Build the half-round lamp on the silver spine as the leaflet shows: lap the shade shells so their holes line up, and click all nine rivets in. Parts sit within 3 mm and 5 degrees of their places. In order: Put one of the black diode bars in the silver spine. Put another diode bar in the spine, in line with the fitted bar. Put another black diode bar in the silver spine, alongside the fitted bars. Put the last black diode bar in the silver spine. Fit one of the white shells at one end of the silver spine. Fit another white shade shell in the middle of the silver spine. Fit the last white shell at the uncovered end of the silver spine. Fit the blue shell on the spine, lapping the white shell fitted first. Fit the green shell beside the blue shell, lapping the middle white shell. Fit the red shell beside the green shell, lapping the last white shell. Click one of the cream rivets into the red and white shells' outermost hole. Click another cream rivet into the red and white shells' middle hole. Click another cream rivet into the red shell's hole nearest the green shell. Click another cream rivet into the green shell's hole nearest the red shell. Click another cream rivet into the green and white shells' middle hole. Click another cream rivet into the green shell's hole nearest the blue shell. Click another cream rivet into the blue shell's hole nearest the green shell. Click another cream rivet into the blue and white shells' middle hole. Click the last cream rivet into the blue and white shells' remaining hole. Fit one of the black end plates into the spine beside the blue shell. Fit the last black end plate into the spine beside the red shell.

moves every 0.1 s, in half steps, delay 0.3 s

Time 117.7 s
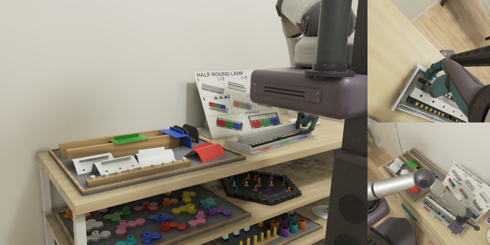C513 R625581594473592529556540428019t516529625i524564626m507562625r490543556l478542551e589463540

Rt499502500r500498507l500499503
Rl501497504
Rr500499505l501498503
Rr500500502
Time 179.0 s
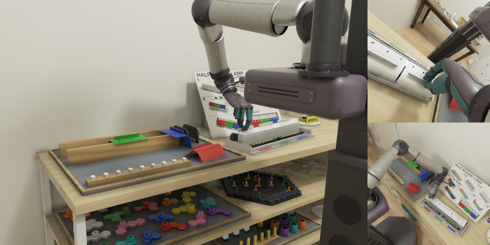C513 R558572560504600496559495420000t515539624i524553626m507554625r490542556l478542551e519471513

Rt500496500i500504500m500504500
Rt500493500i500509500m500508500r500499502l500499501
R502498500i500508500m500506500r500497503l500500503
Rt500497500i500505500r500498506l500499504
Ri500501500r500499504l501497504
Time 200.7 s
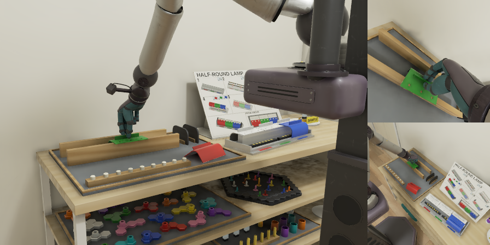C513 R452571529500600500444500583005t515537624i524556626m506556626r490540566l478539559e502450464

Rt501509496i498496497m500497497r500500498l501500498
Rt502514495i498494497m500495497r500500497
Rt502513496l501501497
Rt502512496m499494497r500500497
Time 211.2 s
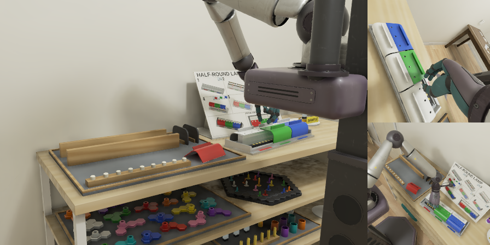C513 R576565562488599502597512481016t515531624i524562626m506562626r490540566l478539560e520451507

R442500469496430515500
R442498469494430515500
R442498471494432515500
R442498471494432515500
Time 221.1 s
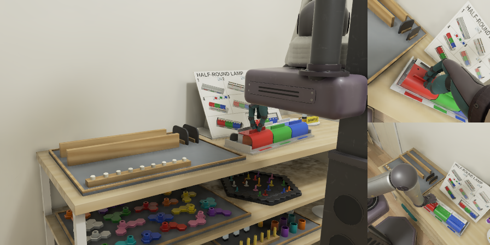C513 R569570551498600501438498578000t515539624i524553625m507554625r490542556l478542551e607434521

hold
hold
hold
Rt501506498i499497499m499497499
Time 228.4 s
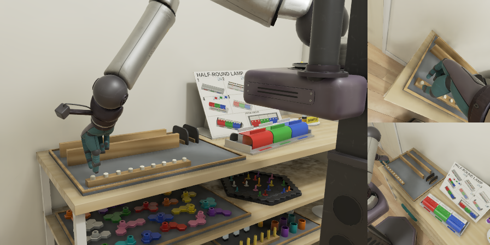C513 R441576459501600500446500584011t515528625i515564625m506544574r490540566l479539560e502456475

hold
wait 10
R502508500
R502516500
R502524500
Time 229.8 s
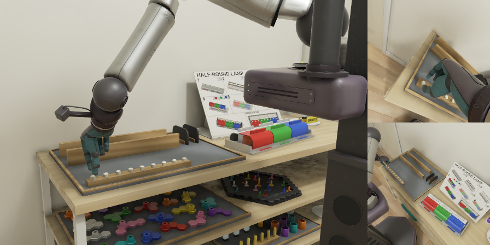C513 R441576459500600500446500584011t515528625i515564625m506544574r490540566l479539560e501457474

R502524500
R502518500
hold
hold
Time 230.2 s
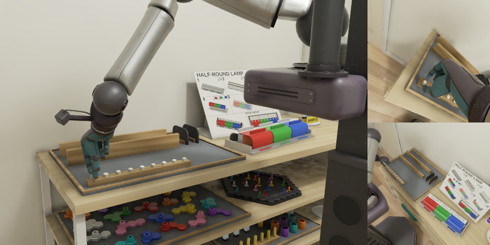C513 R441580459500600500446500584011t515528625i515564625m506544574r490540566l479539560e500459474

R504500499
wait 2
Rt500507500i500495500
hold
Rt500507500i501494500
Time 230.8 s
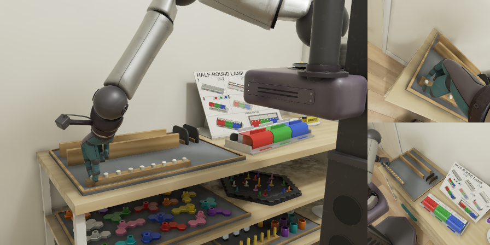C513 R441581459500600500446500584011t515528625i515564625m506544574r490540566l479539560e500460474

Rt500506500i501494500
Rt500502499i500498499
Rt501506498i501494498m500500499r500500499l500500499
Rt501508497i501492497m500500497r500500497l501500497
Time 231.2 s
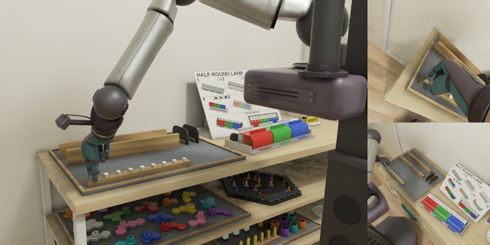C513 R441581459500600500446500584002t515534625i516560626m506544574r490540566l479539560e500460474

Ri501493498
Rt501508498i501492498m500500497r500500497
Rm500500497r500500497l500500497
Rm500500497
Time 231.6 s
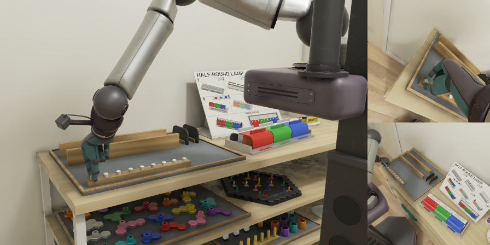C513 R441581459500600500446500584001t515535625i516559626m506544572r490540564l479539557e500460474

Rm500500497r500500497
Rm500500497r500501497l500501498
R502494500
R504472501m500500497
R509444505r500501499l500501499
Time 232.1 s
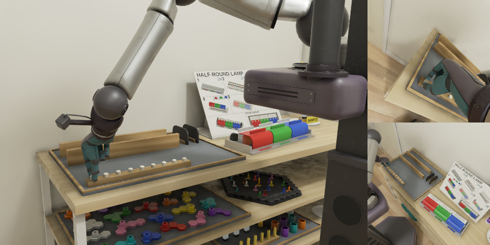C513 R441581459500600500446500584001t515535625i516559626m506544568r490540560l479539555e500460474

R530422521t500507498i501494498
R556418541t501505498i501496498m500500501r500501500
R584440565500498500500m500500502r500500501l501500501
R604464580r500500502l501499502
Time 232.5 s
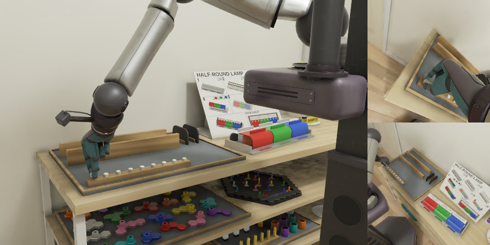C513 R441576459500600500446500584001t515535625i516559626m507544565r490541558l478541553e502455475

R616486590500496500500t500505499m500500502
R621494592
R621498592500496500500e555460560
R623498591
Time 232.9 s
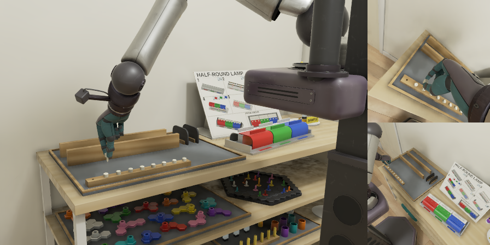C513 R454567470500600500445500584001t515535624i516559625m507544567r490542559l479540554e511442483

R623500591500496498500
R623500593
R623500591500496498500
R623498593
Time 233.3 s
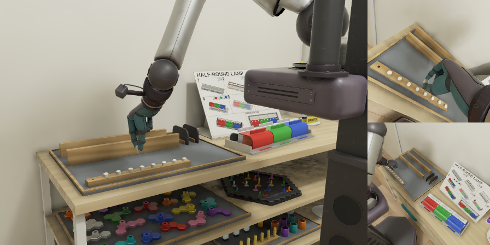C513 R473567485500600500443500582002t515535625i516559625m507544568r490542560l479540554e520436493

R623498591500496500500e581486574
R621498592e592490578
R621500592500496500500e600492577
R621500592
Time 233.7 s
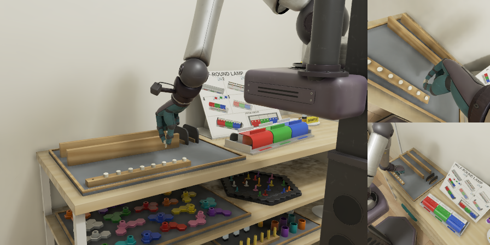C513 R493567500500600500442500581002t515535625i516559625m507544568r490542560l479540554e531432503

R623500591500496500500
R623498591
R623498591500496500500
R621498592
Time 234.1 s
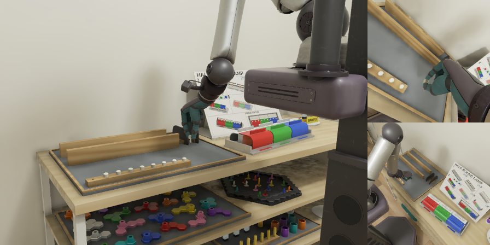C513 R509567513500600500440500580002t515535625i516559625m507544568r490542560l479540554e543431512

R621498592500496500500
R621500592
R620500590500496500500
R615500584500496500500
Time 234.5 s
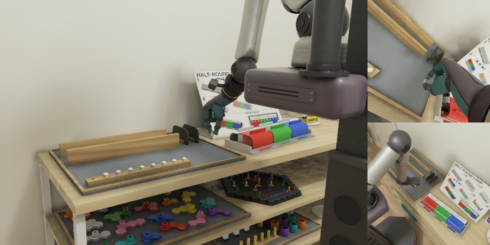C513 R531567530500600500439500579002t515535625i516559625m507544568r490542560l479540554e569429521

R592498568
R565498548
R544498533
R533500525
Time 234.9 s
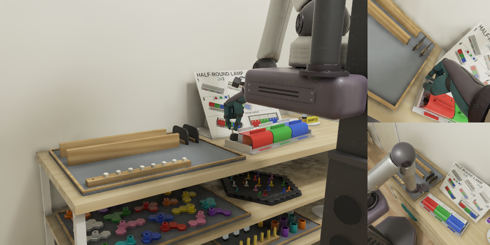C513 R549567544500600500437500578002t515535625i516559625m507544568r490542560l479540554e590430522

R523498514
hold
R506498501
hold
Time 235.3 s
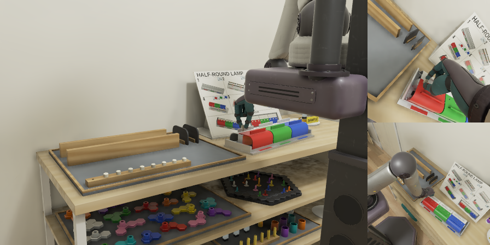C513 R556567550500600500437501577002t515535625i516559625m507544568r490542560l479540554e597430521

hold
hold
hold
hold
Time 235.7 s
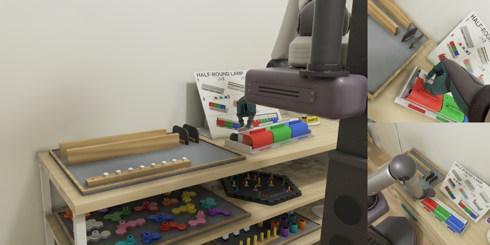C513 R558567551500600500437500577002t515535625i516559625m507544568r490542560l479540554e599430521

R498500498
hold
Rt501505499i500495499
hold
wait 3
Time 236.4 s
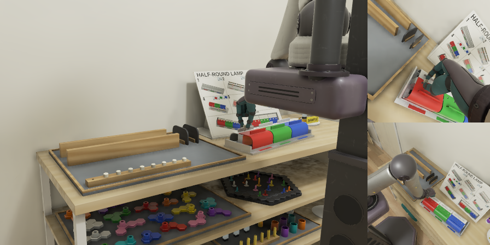C513 R558567551500600500437500577001t515535625i516559625m507544568r490542560l479540554e598431521

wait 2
R502504498502498502500
R501508496503498504500
R502512498
R502514498
R502516498500500502500
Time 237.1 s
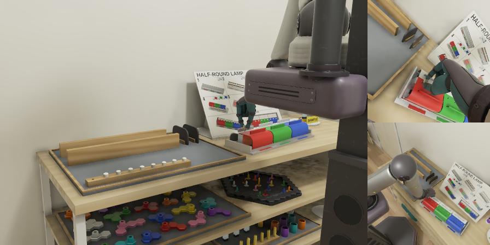C513 R558568551500600500436499577001t515535625i516559626m507544568r490542560l479540554e599431522

R502516498e510518511
Re509514507
hold
hold
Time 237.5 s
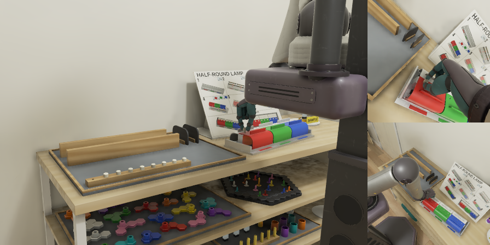C513 R558570551498600501436498577001t515535625i516559626m507544568r490542560l479540554e600433523

hold
hold
Rt500502499i500497499
R500500498t500501500i500499500
Rt500498500i500502500
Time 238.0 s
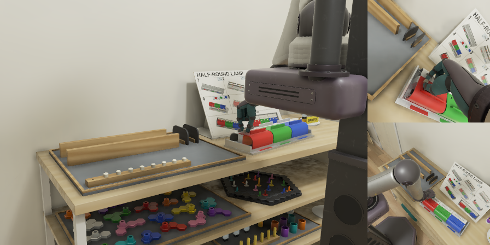C513 R558571551498600501436498577001t515535625i516559626m507544568r490542560l479540554e601435524

Rt500496500i499504500
hold
Rt500497500r500500501
Rm500500502r500499503l500500502
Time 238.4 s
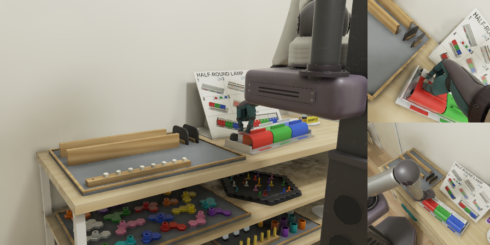C513 R558571551498600501436498577005t515533625i515561626m507544568r490542560l479540554e601435524

Ri500499500r500498503l500499504
Ri500499500m500500502r500499503
Rm500500502
R502498498m500500502
